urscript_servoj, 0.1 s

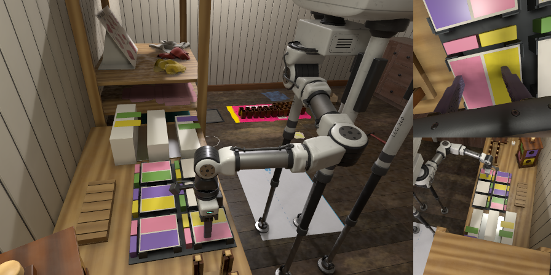R joints -88 80 95 96 -76 -87 -9, 648 347 47, 0 6 -100, 1 -100 -6, 62. Torso joints 666. Base. Camera 753 798 659, -18 -82 -55, -98 19 4
servoj([-1.5300, 1.4010, 1.6620, 1.6673, -1.3294, -1.5111, -0.1614])
rq_move(112)
set_torso([0.666])
set_base([0.000, 0.000, 0.0000])

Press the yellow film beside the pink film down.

servoj([-1.4824, 1.4022, 1.6583, 1.6168, -1.3248, -1.5003, -0.1665])
set_base([0.000, 0.000, -0.0001])
